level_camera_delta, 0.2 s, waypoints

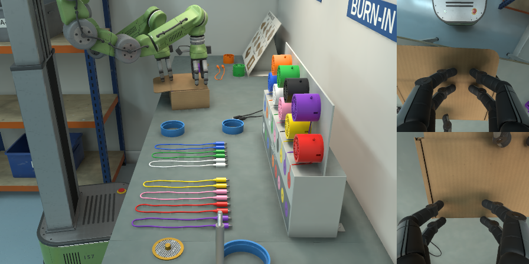R -4 502 1576, 4 100 0, -13 0 99, 71, tips 19 -43 146, 18 44 146, -18 42 146, -18 -43 146. L -149 512 1642, 13 99 2, -14 0 99, 22, tips 18 19 147, 18 -19 146, -18 -22 147, -18 19 147. Base. Camera 608, -1 43 90, 100 2 0

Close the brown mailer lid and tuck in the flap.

R500510500500500501499t500500500i500500500m500500500r500500500 L501503501500500500501t500500500i500499500r500502501
